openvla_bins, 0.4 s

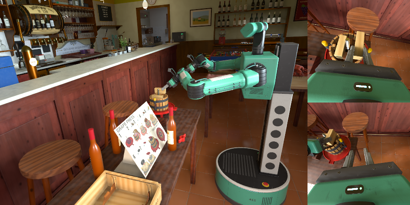R 247 -250 1729, -77 56 29, 10 -35 93, 33. L 81 -117 1601, -71 51 49, 36 -35 87, 27. Base. Camera 665, -6 -94 -35

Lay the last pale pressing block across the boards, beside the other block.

128 128 128 128 128 128 75 127 129 127 127 127 129 0 128 128 128
